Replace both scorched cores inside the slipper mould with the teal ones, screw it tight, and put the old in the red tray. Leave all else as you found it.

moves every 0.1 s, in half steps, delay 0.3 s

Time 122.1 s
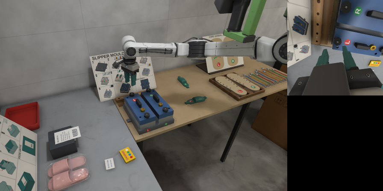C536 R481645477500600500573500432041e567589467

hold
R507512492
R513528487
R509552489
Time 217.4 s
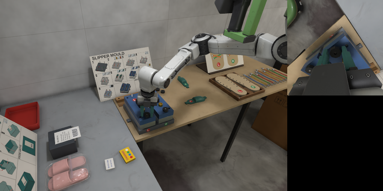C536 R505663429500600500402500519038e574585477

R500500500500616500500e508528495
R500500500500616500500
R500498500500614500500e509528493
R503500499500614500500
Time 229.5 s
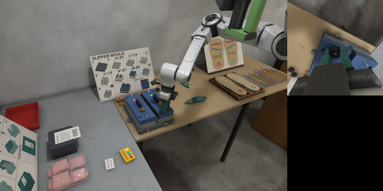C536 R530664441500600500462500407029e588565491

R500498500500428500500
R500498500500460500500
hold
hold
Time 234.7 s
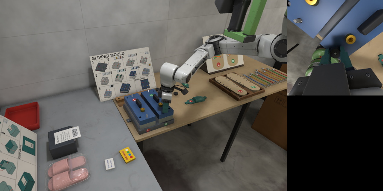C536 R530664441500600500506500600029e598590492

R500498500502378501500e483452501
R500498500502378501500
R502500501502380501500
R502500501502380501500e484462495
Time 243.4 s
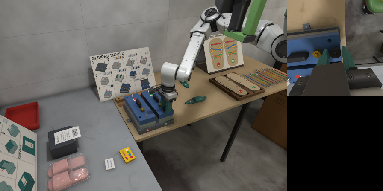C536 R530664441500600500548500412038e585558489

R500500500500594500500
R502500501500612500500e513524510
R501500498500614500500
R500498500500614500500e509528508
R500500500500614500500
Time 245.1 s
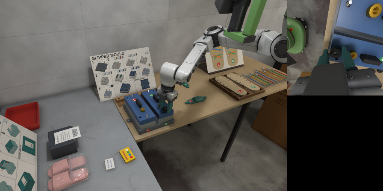C536 R530664441500600500432500573038e595581493

R500500500500612500500e514542492
R501500498500612500500
R501500498500614500500e513542489
R500500500500614500500
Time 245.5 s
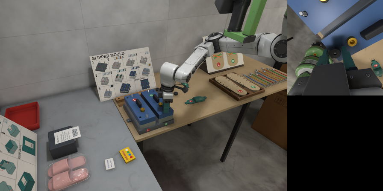C536 R530664441500600500510500600038e598590492

R500498500500614500500
R501500498500614500500e515548483
R500500500500612500500
R500500500500608500482e513546478
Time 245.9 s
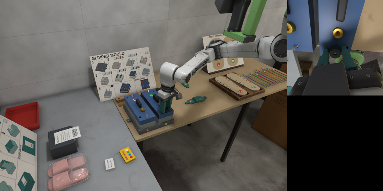C536 R530664441500600500574500567038e601599489

R501500498500588500500
R500500500502562501500
R500500500500532500500
R500500500500510500500
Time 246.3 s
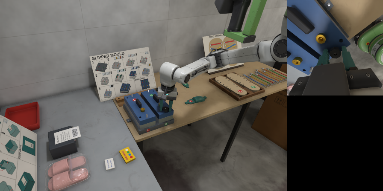C536 R530664441500600499598500480038e604610485

hold
hold
hold
hold
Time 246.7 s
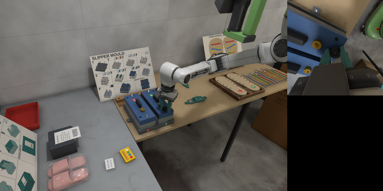C536 R530664441500600500588500452029e605614482

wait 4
R501500498500452500500e491472515
R501500498500406500500
R501500498500388500500e485446526
R501500498500386500500
R501500498500386500500e484450519
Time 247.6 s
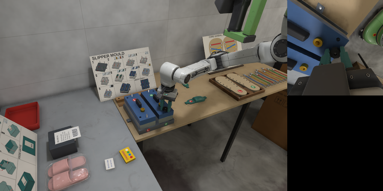C536 R530664441500600500597500475029e604612484

R501500498500386500500
R501500498500386500500e483452513
R501500498500386500500
R501500498500386500500e485456510
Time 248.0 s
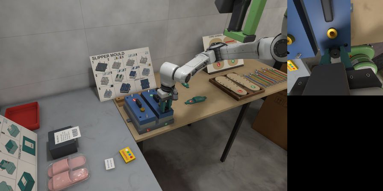C536 R530664441500600500583500555029e601601489

R501500498502386501500
R501500498502386501500e484454507
R503500499500386500500
R502500501500386500500
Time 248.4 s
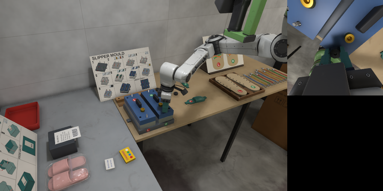C536 R530664441500600500514500599029e598591491

R502500501500386500500e484462500
R500500500500386500500
R500500500502386501500e483462497
R500500500502386501500
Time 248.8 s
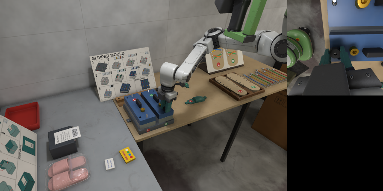C536 R530664440500600500435500576029e595582492

R500500500500386500500e484464495
R500500500500388500500
R500500500500388500500e486464496
R500500500500386500500
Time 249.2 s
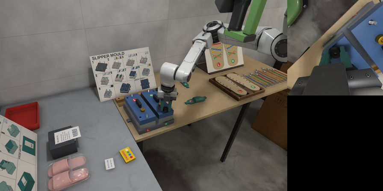C536 R530664440500600500400500501029e592574492

R500500500500386500500e486468492
R500500500500386500500
R500500500500386500500e486468492
R500500500500386500500
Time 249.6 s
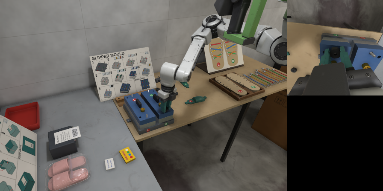C536 R530664440500600500433500426029e589567491

R500500500500390500510
R500500500500412500509e491480492
R498500499500440500500
R498500499500468500500
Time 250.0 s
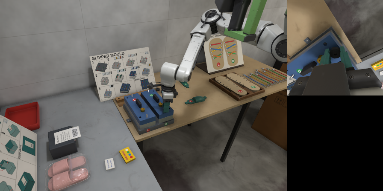C536 R530664441500600500511500401029e586560489

R500500500
hold
hold
hold
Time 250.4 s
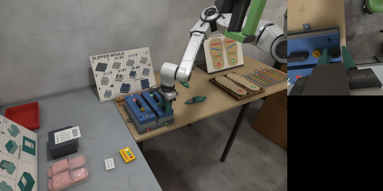C536 R530664440500600500548500412038e584557488

hold
R500498500500546500500e502508501
R500498500500592500500
R500500500500612500500e511526509
R500500500500612500500
R500500500500612500500e511526509
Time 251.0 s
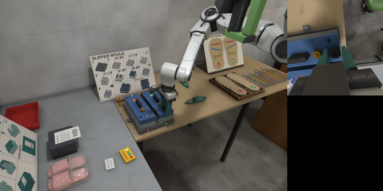C536 R530664440500600500536500407038e584558488

R502502501500614500500
R500498500500614500500
R500498500500612500500e511530504
R500500500500612500500
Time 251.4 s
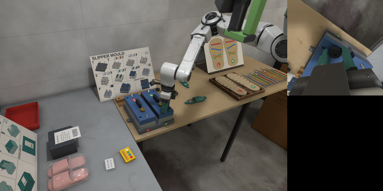C536 R530664441500600500455500411038e587564490

R501500498500612500500e513528505
R501502498500612500500
R500498500500612500500
R500498500500612500500e513536501
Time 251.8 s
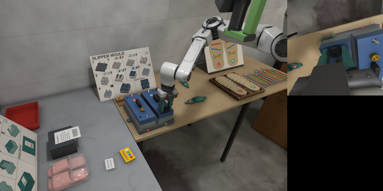C536 R530663441500600500403500474038e591570492

R500502500501614498500
R500500500500614500500e511536497
R500500500500612500500
R500500500500612500500e514540496
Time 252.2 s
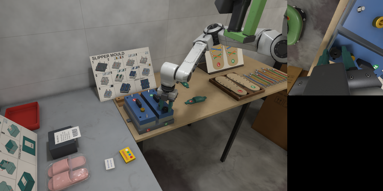C536 R530663440500600500416500554038e594578493

R500500500500612500500
R503500499500612500500e513540494
R501500498500612500500
R500500500500612500500e513542489
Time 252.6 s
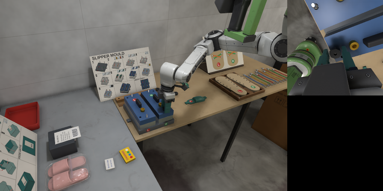C536 R530664441500600500485500599038e597587492

R500498500500608500482
R500498500500588500500
R501500498500562500500e507524492
R500500500500532500500
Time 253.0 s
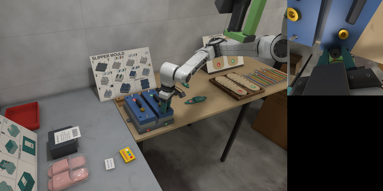C536 R530664440500600500563500577038e600596490

hold
hold
hold
hold
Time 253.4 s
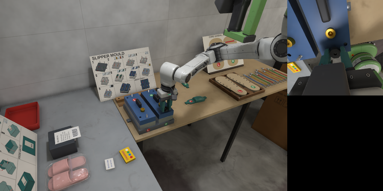C536 R530664441500600500592500539029e602601489

R500500500500454500500
R500500500500408500500e486460512
R500500500500390500500
R500498500500388500500e484452511
R500498500500388500500
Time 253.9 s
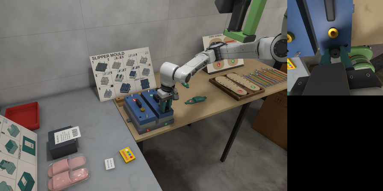C536 R530664441500600500581500559029e601600489

R500498500500388500500e484454507
R500498500500388500500
R500498500500388500500e485456505
R500498500500388500500
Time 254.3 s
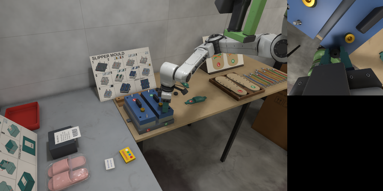C536 R530663441500600500512500599029e598590492

R500498500500388500500e486460501
R500498500500388500500
R500496500500388500500e487462499
R500496500500388500500
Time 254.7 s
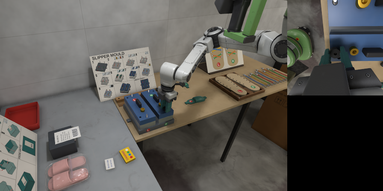C536 R530663441500600500434500575029e595581493

R500496500500388500500e486464496
R500496500500388500500
R500496500500388500500e485464494
R500496500500388500500
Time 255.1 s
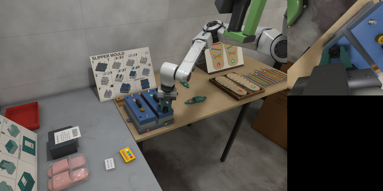C536 R530663441500600500400500501029e592574492

R500496500500388500500
R500496500500388500500e487466495
R500494500500392500500
R501496498500414500500
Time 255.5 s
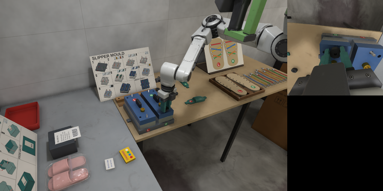C536 R530663441500600500432500427029e589567491

R501498498500440500500e495482497
R500500500500468500500
hold
hold
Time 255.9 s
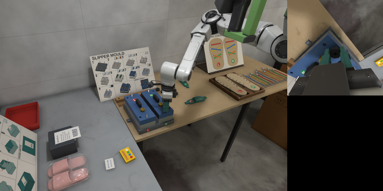C536 R530663440500600500495500400029e586561490

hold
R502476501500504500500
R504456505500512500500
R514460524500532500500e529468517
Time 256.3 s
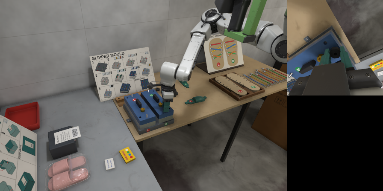C536 R530663440500600500505500400029e586560489

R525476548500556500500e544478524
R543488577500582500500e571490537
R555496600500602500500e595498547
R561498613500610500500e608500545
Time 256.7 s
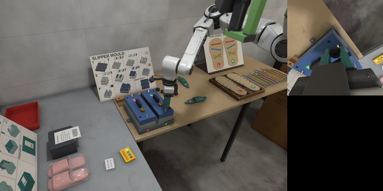C536 R532656444500600500487500401029e589555491

R563502614498614499500e604504536
R563506614500616500500e604506529
R561516613500616500500e594512521
R558538606500616500500
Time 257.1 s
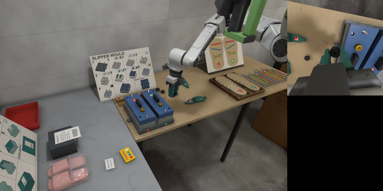C536 R544655465500600500423500437029e608554500

R553556599501616498500
R545584578501614498500e549576504
R532602556502610501500e532588498
R517598531502594501500
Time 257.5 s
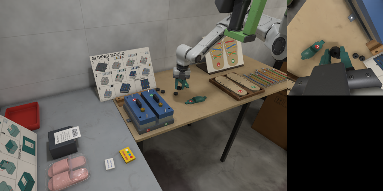C536 R557661489500600500402500519029e629558504

R506580513500572500500
R501556503500540500500
R500538500
R498520499
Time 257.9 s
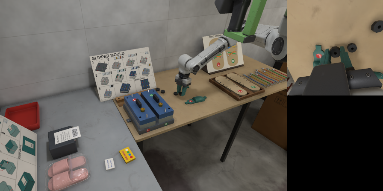C536 R563681499500600500441500581029e637575504

R501510498500500500511
hold
hold
hold
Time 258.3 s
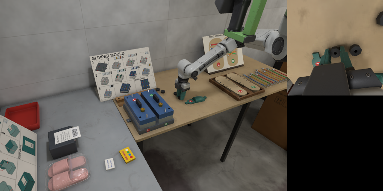C536 R563687500500600500451500587029e637584503

R498498499
hold
hold
hold
